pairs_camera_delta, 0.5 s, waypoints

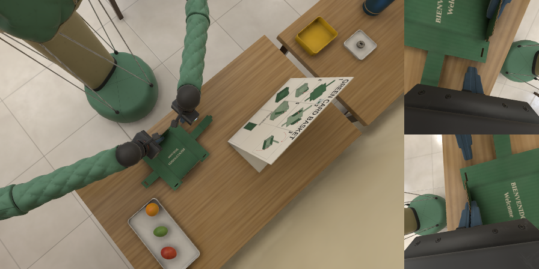R -181 16 964, 37 -25 89, 72 68 -10, 1. L -83 -63 974, -17 32 93, -72 -68 10, 0. Camera 1759, 0 -16 -99

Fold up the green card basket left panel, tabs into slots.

R: position x=+0 y=+0 z=+1 grip=-1 | L: position x=-11 y=+13 z=+9 rotation rx=-0.4 ry=+0.0 rz=+0.1
